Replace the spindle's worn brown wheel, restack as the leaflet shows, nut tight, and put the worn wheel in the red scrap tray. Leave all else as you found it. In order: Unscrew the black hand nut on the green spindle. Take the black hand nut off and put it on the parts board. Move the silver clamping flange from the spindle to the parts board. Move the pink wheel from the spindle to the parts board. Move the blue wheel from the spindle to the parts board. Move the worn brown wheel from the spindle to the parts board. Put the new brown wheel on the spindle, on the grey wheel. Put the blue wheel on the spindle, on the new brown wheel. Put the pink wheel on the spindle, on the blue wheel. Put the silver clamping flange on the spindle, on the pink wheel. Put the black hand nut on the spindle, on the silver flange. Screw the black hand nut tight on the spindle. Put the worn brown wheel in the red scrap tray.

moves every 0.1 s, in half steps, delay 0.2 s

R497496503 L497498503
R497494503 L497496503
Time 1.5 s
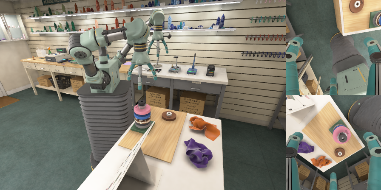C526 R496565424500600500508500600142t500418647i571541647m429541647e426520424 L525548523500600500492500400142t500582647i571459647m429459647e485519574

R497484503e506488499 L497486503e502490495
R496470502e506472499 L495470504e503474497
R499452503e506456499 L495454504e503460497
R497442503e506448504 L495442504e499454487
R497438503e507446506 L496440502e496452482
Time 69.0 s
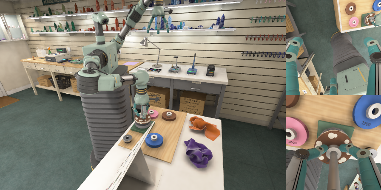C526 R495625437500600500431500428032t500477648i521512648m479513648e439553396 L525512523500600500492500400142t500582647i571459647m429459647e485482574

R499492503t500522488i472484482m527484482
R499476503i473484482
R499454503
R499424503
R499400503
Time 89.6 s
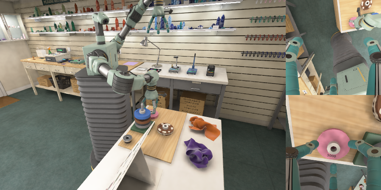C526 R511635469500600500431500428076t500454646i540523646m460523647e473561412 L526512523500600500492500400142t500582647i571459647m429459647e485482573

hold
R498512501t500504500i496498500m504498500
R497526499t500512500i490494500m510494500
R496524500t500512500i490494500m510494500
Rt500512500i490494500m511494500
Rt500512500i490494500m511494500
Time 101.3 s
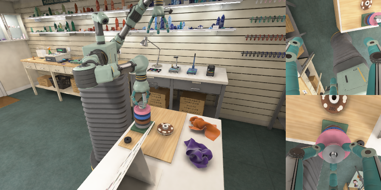C526 R495606437500600500431500428047t500469646i527516646m473516646e438547396 L526512523500600500492500400142t500582647i571459647m429459647e485482574

hold
hold
Rt500506498i492496498m508496498
R497494503t500502499i497498499m503498499
R497490503t500499500i501500500m499500500
R497482503t500498500i502501500m498501500
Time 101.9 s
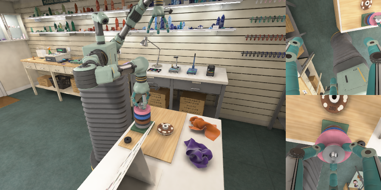C526 R495607437500600500431500428047t500469646i527516646m472516647e438547396 L526512523500600500492500400142t500582647i571459647m429459647e485482574

R498466501t500497500i503502500m497502500
R495450498t500496500i503502500m497502500
R481440478t500488500i510506500m490506500
R462444454t500486500i512506500m488507500
R442470425
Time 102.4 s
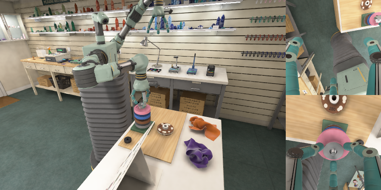C526 R495602437500600500431500428054t500465646i530518646m470518647e438546396 L526512523500600500492500400142t500582647i571459647m429459647e485482574

R431502410
R430536407m498501500
R436560415i501501500
R447584430
R458600445e442528508
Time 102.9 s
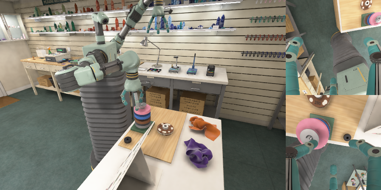C526 R484598420501600501431501428080t500452646i542524646m458524647e419550394 L525512523500600500492500400142t500582647i571459647m429459647e485482574

R469612459e461524506
R476618471
R484614483
R488602492
R495578498
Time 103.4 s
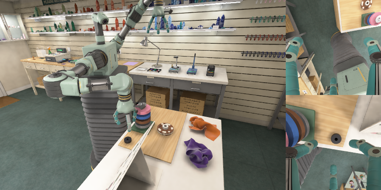C526 R475622407500600500431500428081t500452646i542524646m458524647e406555395 L526512524500600500492500400142t500582647i571459647m429459647e485482574

R496552500
R498526501
hold
hold
R497496503
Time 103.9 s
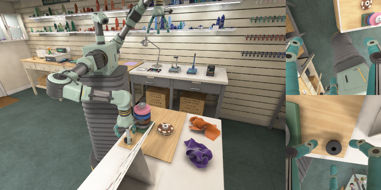C526 R473640406500600500431500428081t500452646i542524646m458524647e408555394 L526512523500600500492500400142t500582647i571459647m429459647e485482574

hold
R499500503t500504500i496498500m504498500
R498516501t500512500i490494500m510494500
R497532499t500512500i490494500m510494500
R497528499t500512500i490494500m510494500
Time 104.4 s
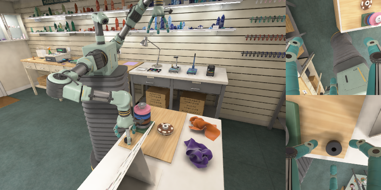C526 R473640406500600500431500428078t500453647i541524646m459524647e409555394 L525512523500600500492500400142t500582647i571459647m429459647e485482574

Rt500512500i490494500m511494500
Rt500512500i490494500m511494500
R497496503t500501500i498499500m502499500
Rt500505499i493496498m507496498
Rt500509497i488493496m511493495
